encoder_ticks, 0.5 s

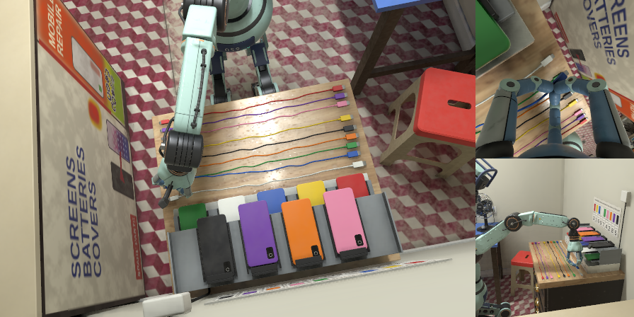R joints 17 33 50 -13 78 135, 604 -245 54, 2 -31 -95, -86 -50 15, 1, tips 0 -11 132, 7 3 131, -6 4 133. Torso joints 60. Base. Camera 867 -41 1054, -28 -2 -96, 17 98 -7
2241,2422,2621,1895,2933,3579,1,0,-11,132,7,3,131,-6,4,133,60,0,0,2048

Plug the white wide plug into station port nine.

2251,2270,2912,1861,2827,3707,0,0,-4,128,0,0,126,5,-2,125,60,0,0,2048
